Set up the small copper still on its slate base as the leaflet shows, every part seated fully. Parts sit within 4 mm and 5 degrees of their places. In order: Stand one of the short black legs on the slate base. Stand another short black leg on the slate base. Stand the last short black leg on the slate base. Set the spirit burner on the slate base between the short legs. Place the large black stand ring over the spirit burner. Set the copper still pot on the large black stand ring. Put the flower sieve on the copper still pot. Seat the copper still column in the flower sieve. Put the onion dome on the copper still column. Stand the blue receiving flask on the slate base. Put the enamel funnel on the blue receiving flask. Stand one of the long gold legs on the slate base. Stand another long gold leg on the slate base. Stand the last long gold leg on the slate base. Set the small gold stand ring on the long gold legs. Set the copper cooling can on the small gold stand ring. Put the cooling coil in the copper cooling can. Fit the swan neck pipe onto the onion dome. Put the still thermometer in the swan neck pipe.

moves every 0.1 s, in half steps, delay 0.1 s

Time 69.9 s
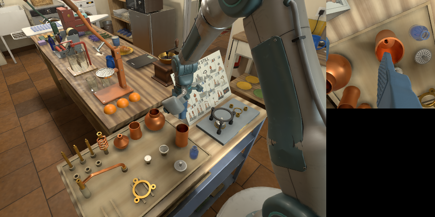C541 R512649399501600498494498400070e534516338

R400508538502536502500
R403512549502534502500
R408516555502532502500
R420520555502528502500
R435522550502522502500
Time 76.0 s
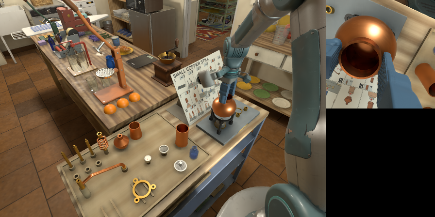C541 R566642414501600499429500429055e562516342

R502502498502502500500
hold
hold
R500500498
R500506500
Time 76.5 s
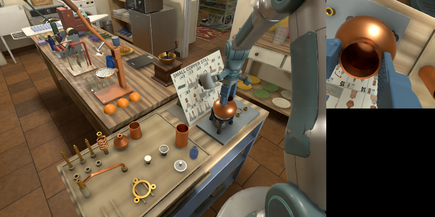C541 R567643415501600500429501430055e562516343

R500512500
R500512498
R500510496
R500508496
R500508496
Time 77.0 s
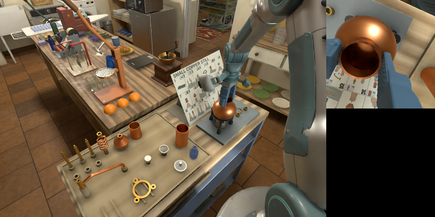C541 R566647415501600500429501430055e562518344

hold
hold
hold
R500500496500500498515
hold
